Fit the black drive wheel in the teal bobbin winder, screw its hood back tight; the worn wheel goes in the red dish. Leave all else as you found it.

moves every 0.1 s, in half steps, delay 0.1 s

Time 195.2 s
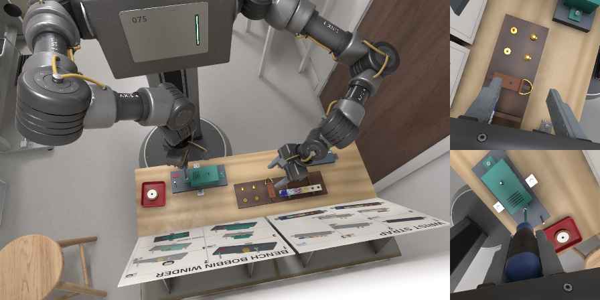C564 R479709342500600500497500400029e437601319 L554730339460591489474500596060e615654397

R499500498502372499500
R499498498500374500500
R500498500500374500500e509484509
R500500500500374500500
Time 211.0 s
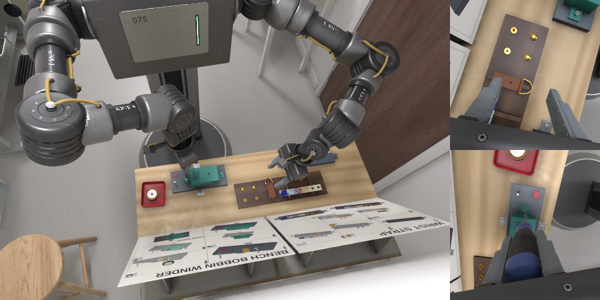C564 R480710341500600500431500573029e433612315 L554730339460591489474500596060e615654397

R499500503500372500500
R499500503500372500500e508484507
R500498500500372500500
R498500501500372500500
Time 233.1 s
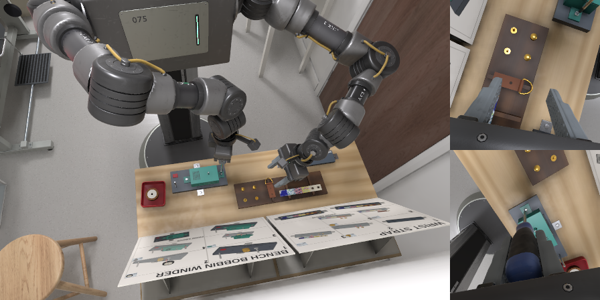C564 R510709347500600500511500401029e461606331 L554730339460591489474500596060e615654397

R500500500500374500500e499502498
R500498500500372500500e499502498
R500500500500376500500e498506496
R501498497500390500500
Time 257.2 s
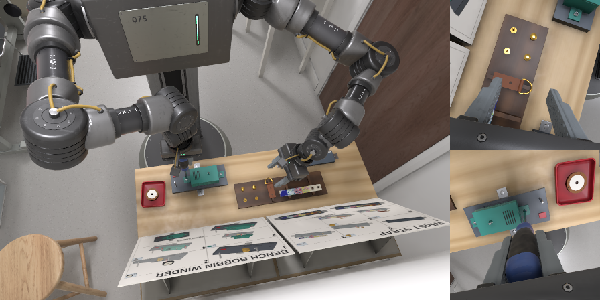C564 R480712342500600500401500487029e433617314 L554730339460591488474501596060e615654397

hold
hold
R497506499502506499500
hold
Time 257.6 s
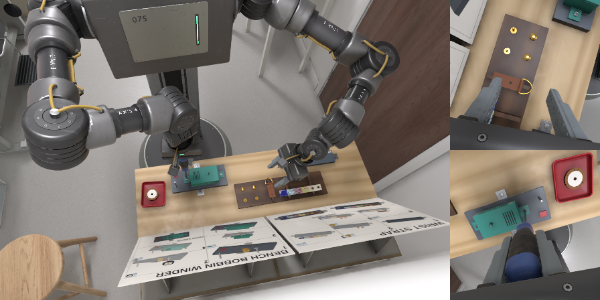C564 R480712342499600499400499491029e433617314 L554730339460591488474501596060e615654397

hold
R500504500500494500500
R500500500500482500500 L498498501501500502500
R500478500500482500500 L487488504499500512500
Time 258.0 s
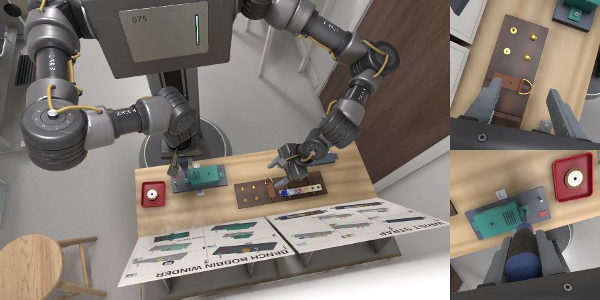C564 R480712342500600500401500488029e433617314 L554730339460591488474500596060e615654397

R500450500 L470478508495502522500
R503418501501508497500e482432509 L457466512493504532500
R509410505501516493500e473428508 L450460515491504537500
R526432508504514480500 L446456517490504540500
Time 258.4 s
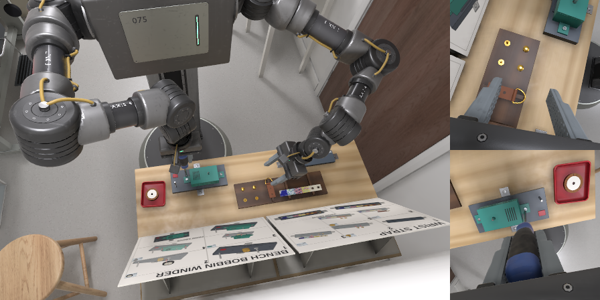C564 R480701341501600500401501486029e429606315 L548725341446583487475499597060e617655402

R545468510507504468500 L445456515489504541500
R555498509508498461500 L446456512491504542500
R559510507507494459500 L446456512491504542500
R562518510506494457500 L448454516491504542500
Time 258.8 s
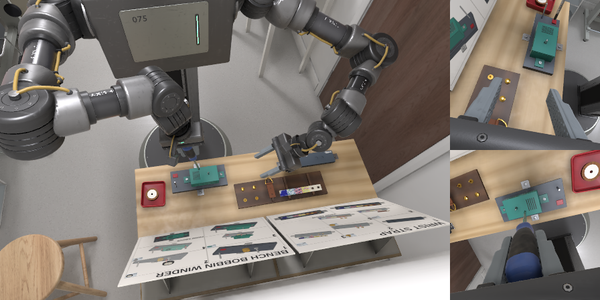C564 R489695343522598503403522489029e422611312 L537716344425564484478499598060e618658410

R563522512505494455500 L449454518489504543500
R563524512506494457500 L449454518489504543500
R558524510507494459500 L451456514490504540500
R547522506505496469500 L460462513491504533500
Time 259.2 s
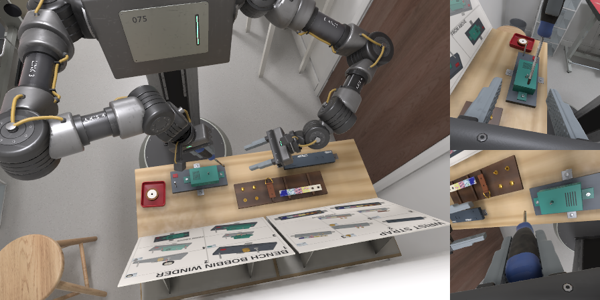C564 R501699345548588509414548487029e415627309 L527707347410540483481499598060e618662415

R530516503503498479500 L471472509494504525500
R516508501501498488500 L483484506498502514500
hold
R501500502
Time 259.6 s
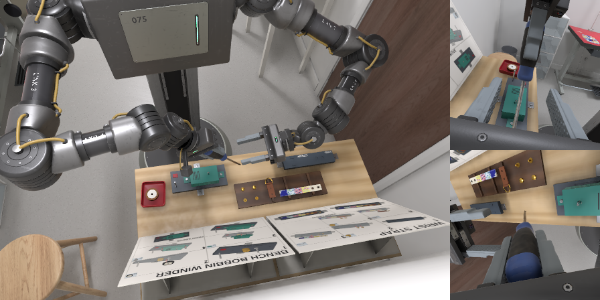C564 R507702346559580511421560486029e412635309 L522703349405526484483500599060e618664416

hold
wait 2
L483506497
L463512493498500501500
L455512493
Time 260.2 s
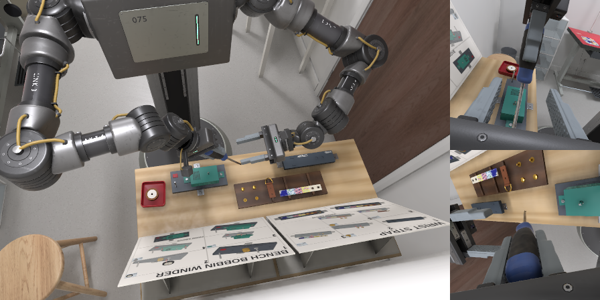C564 R507702346559580511421560486029e413635309 L521703348405526484483500599060e616666414

L461510492
L466510494
L469510495
L469508495
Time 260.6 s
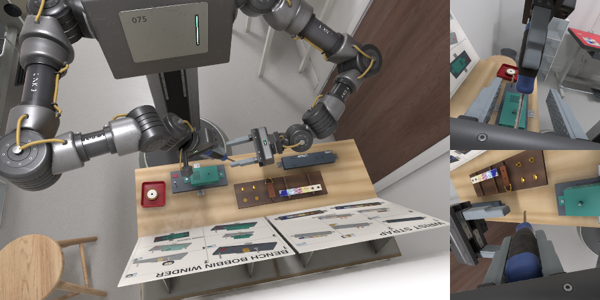C564 R507702346559580511421560486029e413635309 L513706347405525484483500599060e613671410

L471506494e491508480
L480504496
L493502499
hold
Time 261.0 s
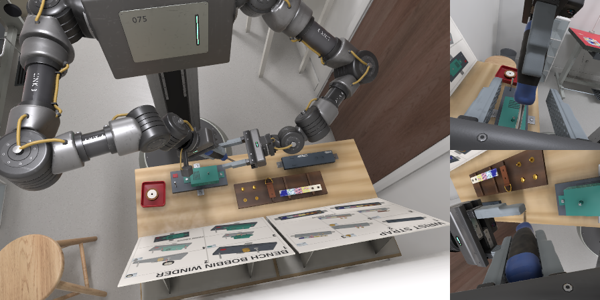C564 R507702346559580511421560486029e413635309 L508707346405525484483500599060e612672407

L501500502500500500460
L500500500500500500460
L500500500500500500460
L500500500500500500460
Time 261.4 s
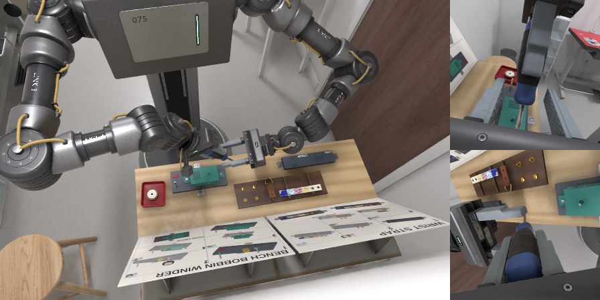C564 R507702346559580511421560486029e413635309 L508707346405525484483500599039e612672407

L500500500500500500469
hold
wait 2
R498500501500500500521
hold
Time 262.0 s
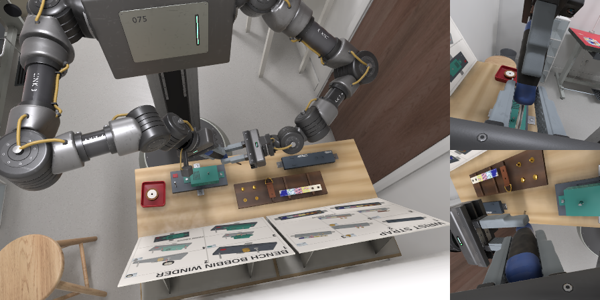C564 R507702346559580511421560486029e413635309 L508707346405525484483500599027e612672407

hold
hold
hold
hold
R493490499
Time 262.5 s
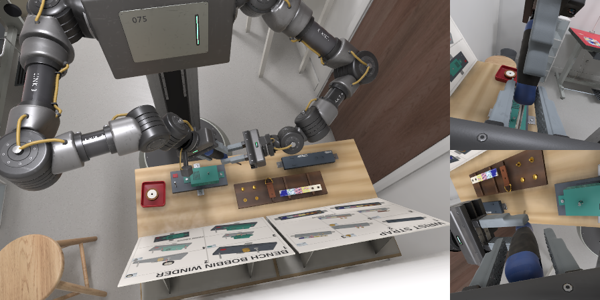C564 R507702346559580511421560486050e412635309 L508707346405526484483500599027e612672407

R480472496
R463448493e461450497 Le501500502
R448428489e446434499
R432426484498500501540e428428503 L503506501501500493500
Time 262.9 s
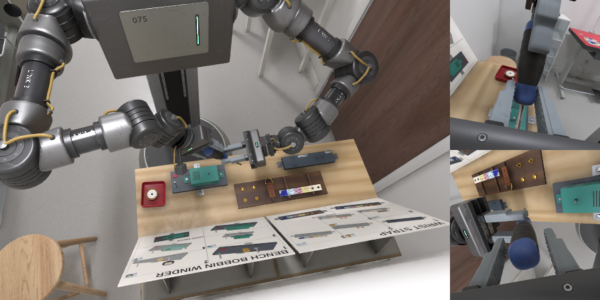C564 R501693345559580511421560486050e406627308 L508707346405525484483500599027e612672407

R417446475495500504540 L511520504503498483500
R404472466492502506540 L507532492505498473500
R396492459491504509540 L492538473507498468500
R393506456489504510529 L469538453509498463500
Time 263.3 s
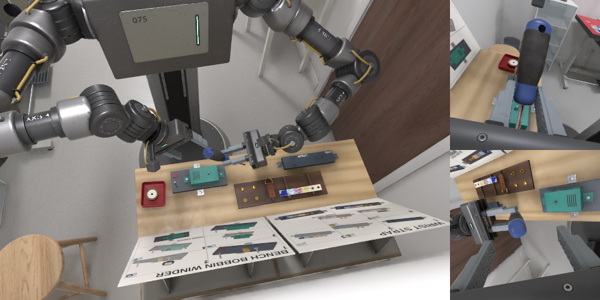C564 R483686339556583506419556485096e388619310 L509712344410540483482500598027e612670403

R391510452487502511500 L453536438510496460500
R392512454487502511500e404490530 L445532431510496460500
R392512454487504511500e402492536 L441532428508496461500
R393512456487504511500e400496541 L443532427508498461500
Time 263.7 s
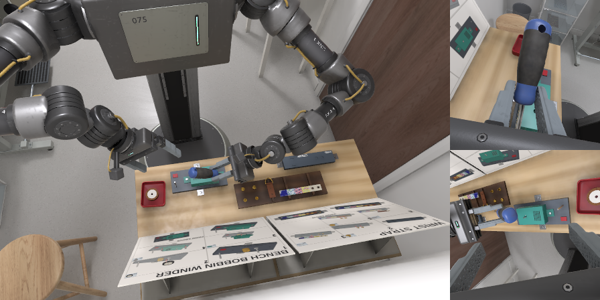C564 R462688330550586498415549482110e368618316 L499719331423563485480499598027e600670382

R393510456487504511500 L444532429508498461500
R391510457487504511500 L444530429508496461500
R390510455487504511500 L444530429507496459500
R393510458487504511500 L445534435506496462500
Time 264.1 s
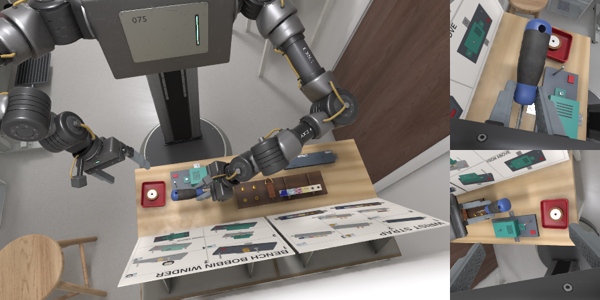C564 R441690322545589490411542480110e349619327 L488726318443581488478499597027e579664359

R402508458489504510500 L446536442507498468500
R419508465491504509500 L450544455504498476500
R441506475493502508500 L454548469502498486500
R467502487e481496520 L458554482501498493500
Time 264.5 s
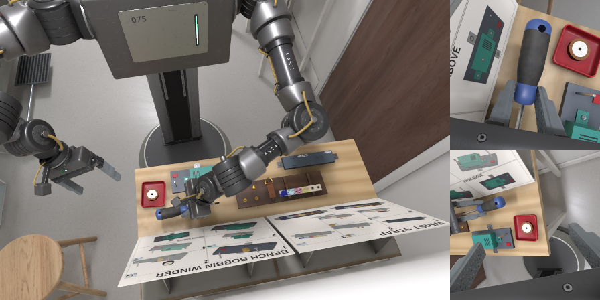C564 R424692315539590483409536480110e337622336 L478734308458590490476500597027e557661348

R487500495 L460554490
L462552494
R500500500 L470546497
L479538497
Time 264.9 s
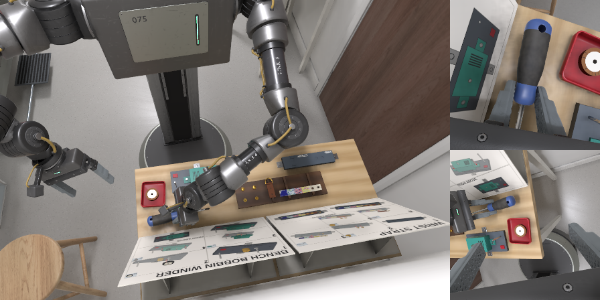C564 R422692314538591483409535479110e336621338 L470744307459591490476499597027e547666347

L491528500
L498518501
L503510501
L500502500500500500529
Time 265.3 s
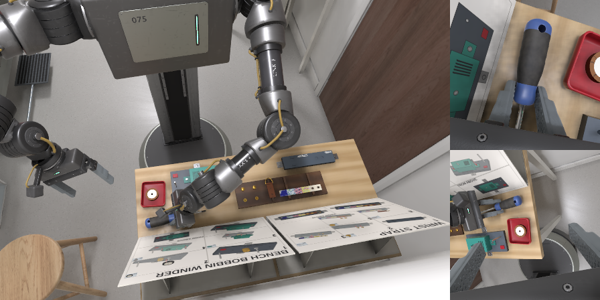C564 R422692314538591482409535479110e336621338 L469748306459591490476500597027e545669348

L500500500
hold
hold
hold
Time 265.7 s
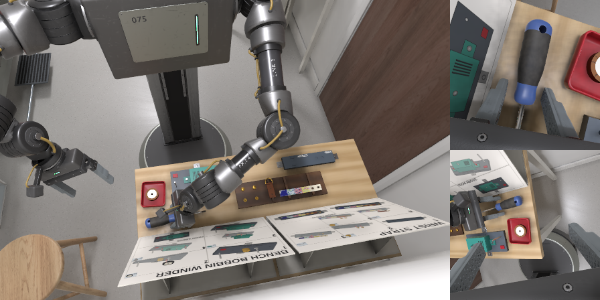C564 R422692314538591482409535479110e336621338 L469748306459591490476500597056e545669348

hold
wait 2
L503478501
L505456502
L509432500
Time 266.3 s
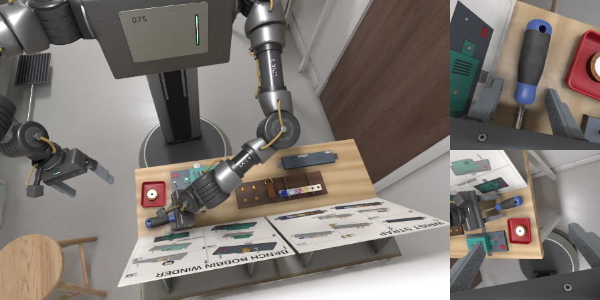C564 R422692314538591483409535479110e336621338 L469746306459591490476500597056e547667347

L512426506500500500540
L519424517500498500540
L529430533500494500540
L541440554500490500538
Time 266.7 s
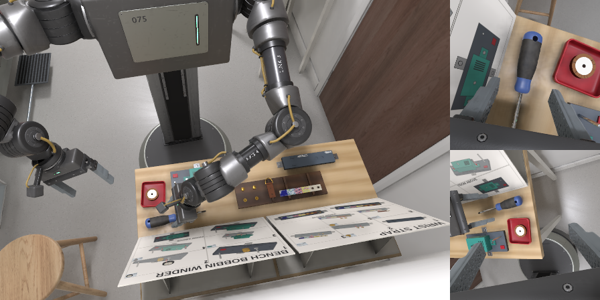C564 R422692314538591483409535479110e336621338 L472732309459591489475500597080e554660347

L551448571500488500500
L558454579500486500500
L558456579502484499500
L553458574502486499500e564474523
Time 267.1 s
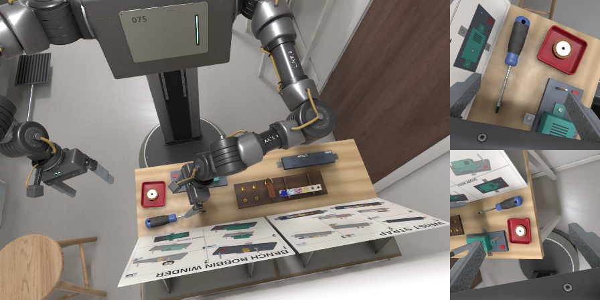C564 R422692314538591483409535479110e336621338 L482722322460590485466501594110e569657351

L548462568502488499500e557458517
L537472553503490501500e542460513
L524482537503492501500e528470509
L511492519e513488505
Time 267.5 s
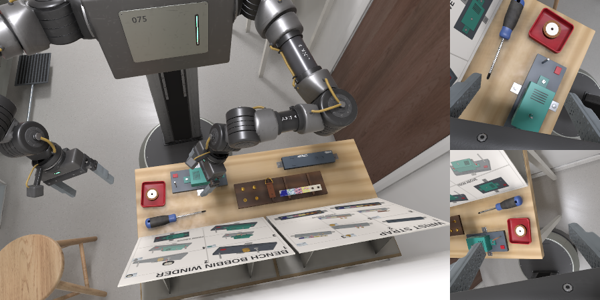C564 R422692314538591483409535479110e336621338 L491715333461590482459500591110e578650354

hold
hold
hold
hold
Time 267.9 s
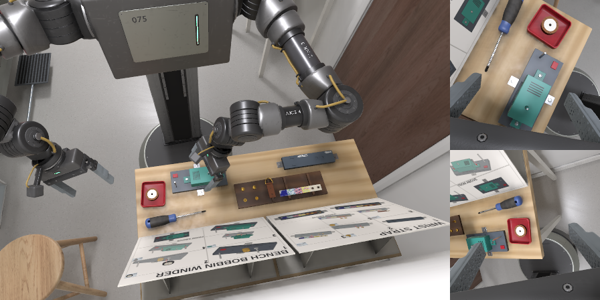C564 R422692314538591483409535479110e336621338 L492714335462591482458500591110e579650354

hold
hold
hold
hold
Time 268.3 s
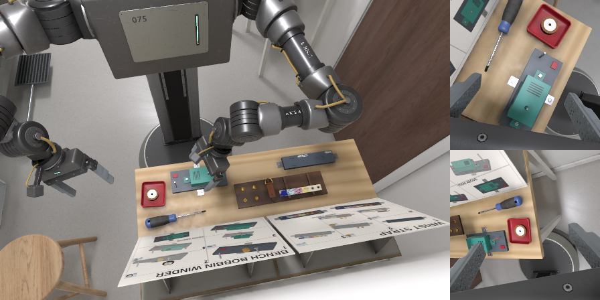C564 R422692314538591482409535479110e336621338 L492714335462591482458500591110e578650354

hold
hold
hold
hold
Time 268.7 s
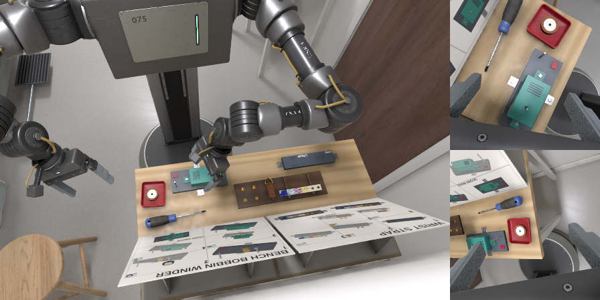C564 R422692314538591483409535479110e336621338 L492714335462591482458500591110e578650354

done
